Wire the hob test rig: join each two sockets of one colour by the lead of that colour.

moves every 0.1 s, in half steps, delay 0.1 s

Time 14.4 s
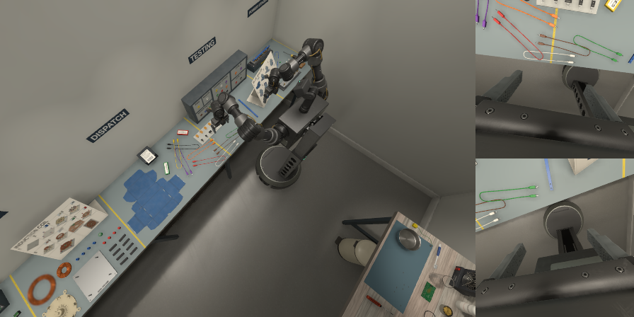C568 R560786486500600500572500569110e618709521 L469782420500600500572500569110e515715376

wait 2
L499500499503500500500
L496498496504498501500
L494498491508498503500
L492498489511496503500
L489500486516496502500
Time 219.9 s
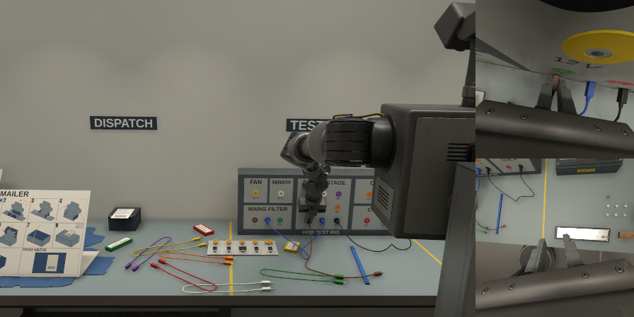C513 R732572541482591539596506529030e785520471 L579654626498588547600501502011e551559549

Le498498500
L502500508502500500500
L503500516504500500500
L501500520506500500500
L501500524
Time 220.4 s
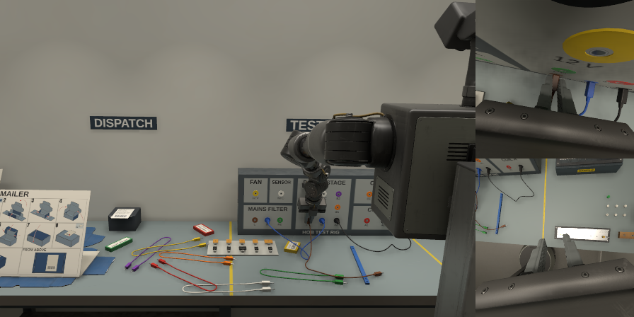C513 R732572540482590539596506529030e785520471 L579654626499588547600500502011e552559549

hold
hold
hold
L499500514508500500519
L498496502
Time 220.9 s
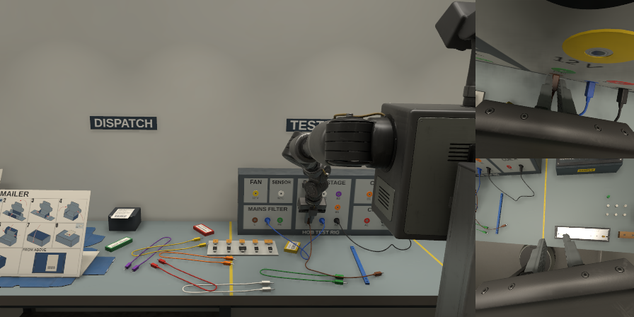C513 R732572540482590539596506529030e785520471 L579654626499588547600501502011e553559549

L500484492
R500500502 L501466478
L500444454500508500500
L501428436498520500500e428430495
R498498498 L507422426494530502500
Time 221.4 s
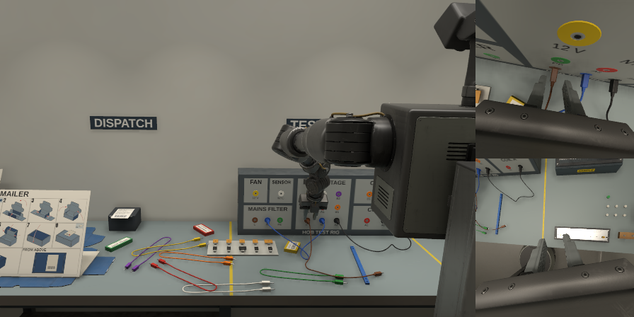C513 R732572541482591539596507529030e785520471 L579646621500587549600501498030e544554549

L516432417492538502500
L532448414492542502500
L544466410494542500500e461462488
R502500498 L560484407496542500500e482476495
L568498405496542498500e494488498
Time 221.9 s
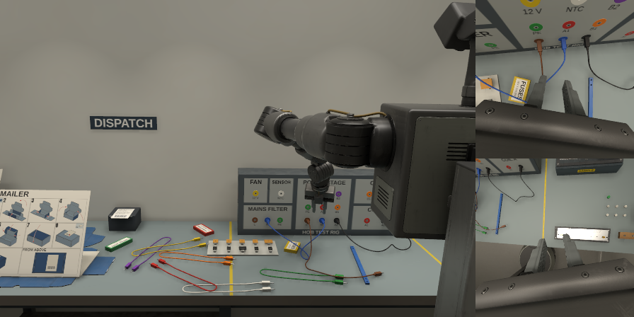C513 R732572541482591539596506529030e785520472 L586633600514589543594501467030e529539546

L574506404498542498500
L576512404498542498500
L580514404498544496500
L578514406500542496500e520518507
L580514404500542494500e526518509
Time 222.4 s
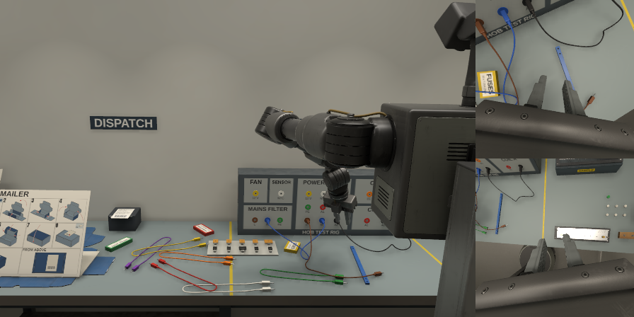C513 R732572541482591539596506529030e785520471 L604635576530589534576499435030e530539546

L580518404500540494500e533524511
L582526406500540494500e539536510
L576536412502536496500e545544510
L561556427502530498500e548560504
L543570444502522502500e544562502
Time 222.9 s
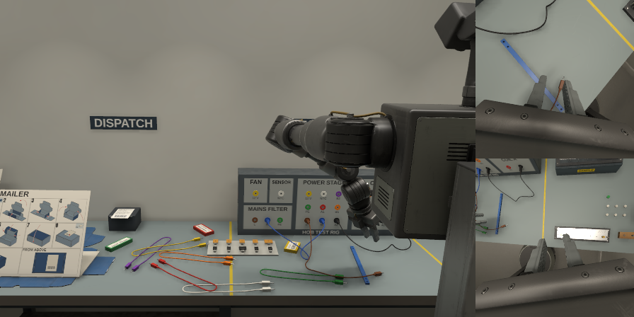C513 R732572541482591539596506529030e785520471 L624641553543588523551497414030e539546548

L526568463502514504500
L515552477502508504500
L504530490502504502500
hold
hold
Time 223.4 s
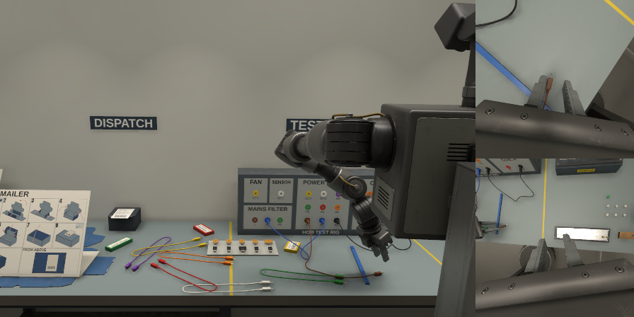C513 R732572541482591539596506529030e785520471 L629654546543588520542500409030e547559548

hold
hold
hold
L498512500500502500490
L496528498
L492546498500504502500
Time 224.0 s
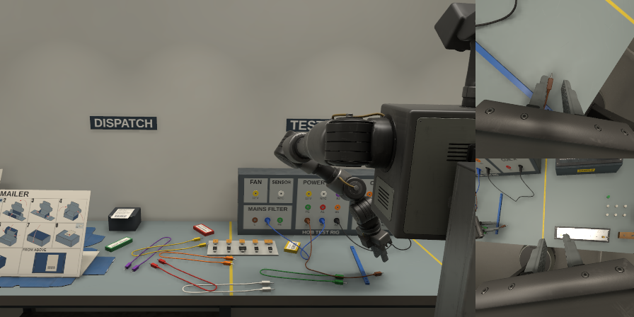C513 R732572541482591539596506529030e785520471 L629656547543588520542500409020e547559548

L492552496500506500500e500534490
L494550498e502532490
L496546498500502500500e495538486
L500536502e495540484
L500530500e491538484
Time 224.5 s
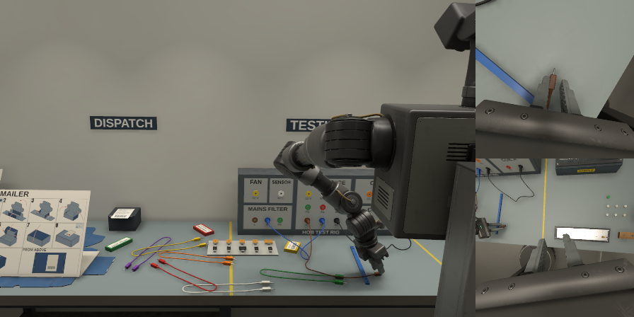C513 R732572541482591539596506529030e785520471 L628667546543588518539500408020e546568545

L500516500e496522490
hold
hold
hold
L500500500500500500480
hold
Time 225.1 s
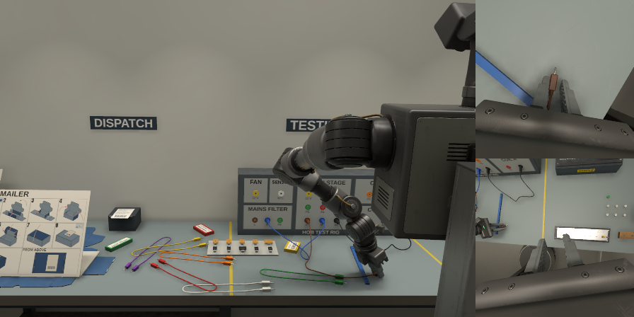C513 R732572541482591539596506529030e785520471 L628670546543588519539500408020e545573543

hold
hold
L500496500
L500480500
L498460502
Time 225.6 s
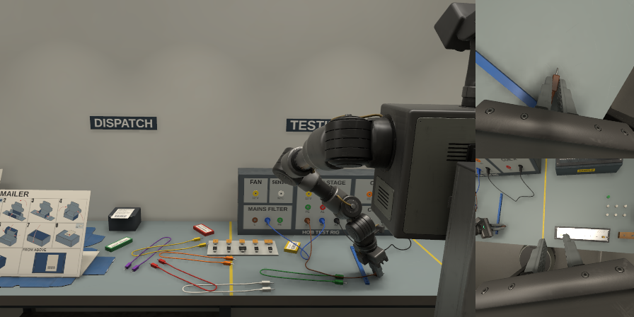C513 R732572541482591539596506529030e785520471 L628670546543588519539500408011e545572543

L485440519500494498500
L468428536500488496500
L449424556502482494500e440438503
L437428567502478494500
L425434574502474494500
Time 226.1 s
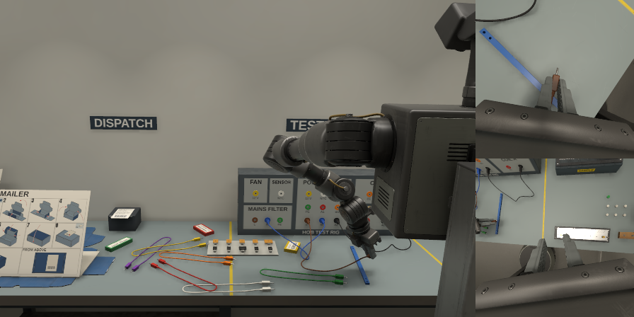C513 R732572541482591539596506529030e785520471 L621654554544587523547500412011e537562545

L417440572502472494500
L409450570502470496500e425454475
L407458568502470498500e437458475
L403464569502468498500e441462473
L399470567502466500500
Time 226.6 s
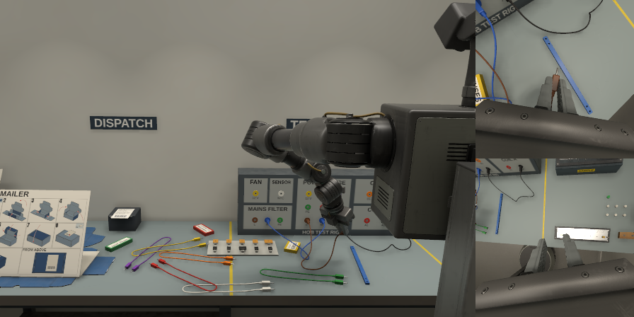C513 R732572541482591539596506529030e785520471 L599641572540585535567499426011e519550540

L397478565502466500500
L393482565500464500500
L391488565500464500500
L391494563502464500500e465492474
L391500559502464500500e471492477
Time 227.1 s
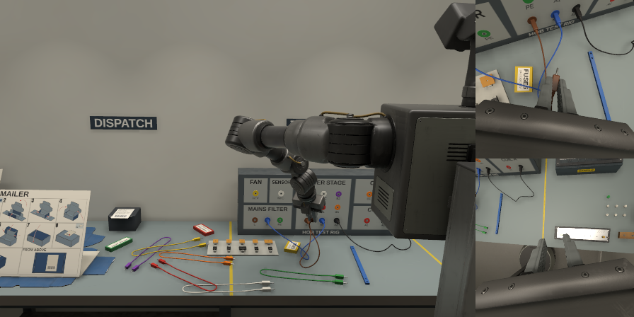C513 R732572541482591539596506529030e785520471 L573636588528585545586498449011e506545532

R500500500 L387506557500462500500e477496481
L386512553500462500500e481504483
L384518547500462502500e483508485
L386522537500464502500e487514487
L389528529498466502500e492514490
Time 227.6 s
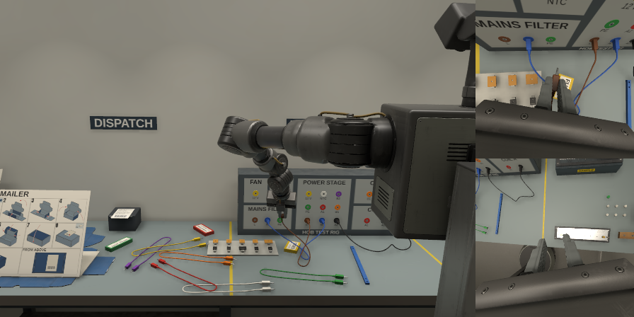C513 R732572541482591539596506529030e785520471 L545639601512584552598499479011e500545527

L401532525498468502500
L415538524498474502500
L441542531498482502500
L468544540498490502500
L488542543
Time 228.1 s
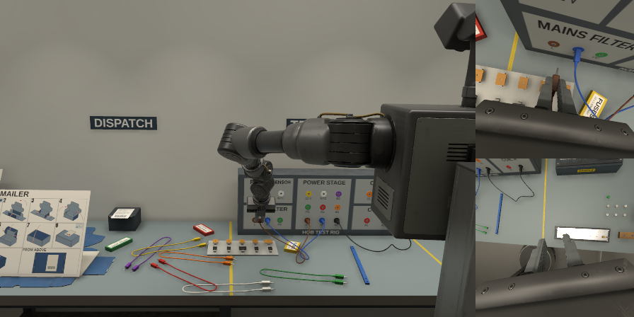C513 R732572541482591539596506529030e785520471 L525647607500585552600500500011e501550526

L498532536
L501518522
L500506508
hold
hold
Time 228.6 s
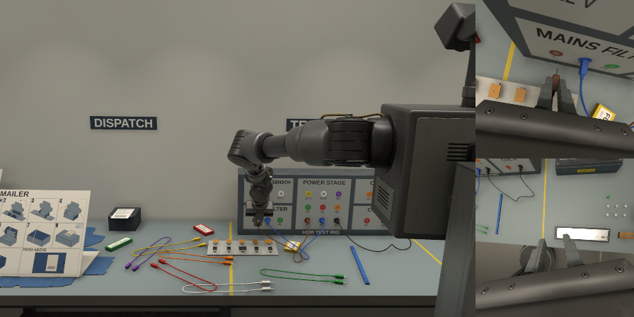C513 R732572541482591539596506529030e785520471 L523654615499586552600500502011e508556531

hold
hold
hold
L494502510
L487502519
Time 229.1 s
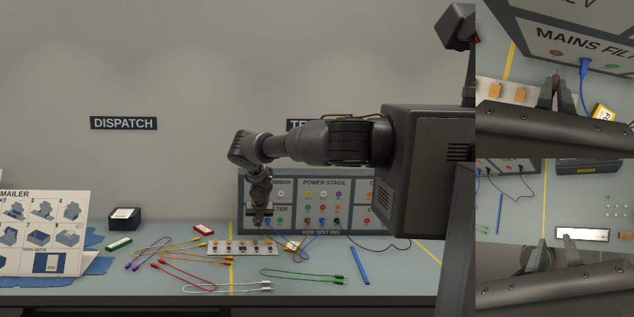C513 R732572541482591539596506529030e785520471 L523654615499586552600500502011e508556531

L489502525
L495500522
L499500518
L499500514
L499500514
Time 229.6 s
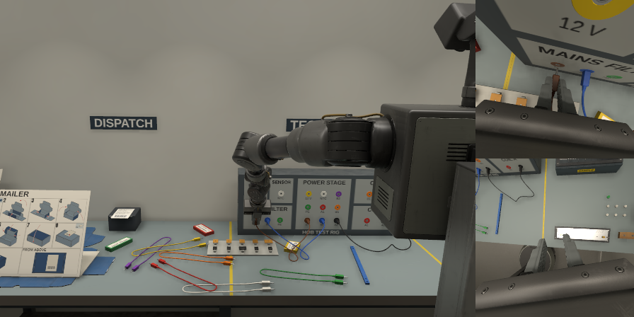C513 R732572541482591539596506529030e785520471 L522654620499586552600500502011e512558534

L499500514
L500500510
hold
L502500504502500500500
hold
